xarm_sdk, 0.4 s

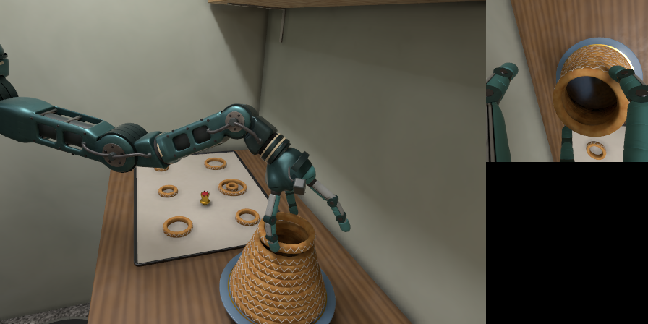R 443 -637 222, 11 -36 -93, -28 88 -37, 138, tips 0 -83 152, 64 37 154, -65 38 154. Base. Camera -3 -859 583, 68 60 -43, 68 -73 7
arm.set_servo_cartesian([442.7, -637.0, 222.5, -158.0, -0.2, -162.3])
arm.set_gripper_position(793)
arm.move_thumb(0.0, -82.7, 152.2)
arm.move_index(63.9, 36.9, 154.5)
arm.move_middle(-65.0, 37.6, 154.3)
base.move(0.0, 0.0, 0.0)

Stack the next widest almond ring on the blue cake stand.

arm.set_servo_cartesian([444.1, -635.7, 222.3, -157.9, -0.2, -162.2])
arm.set_gripper_position(709)
arm.move_thumb(0.0, -82.9, 152.6)
arm.move_index(48.6, 28.3, 157.3)
arm.move_middle(-49.9, 29.0, 157.3)
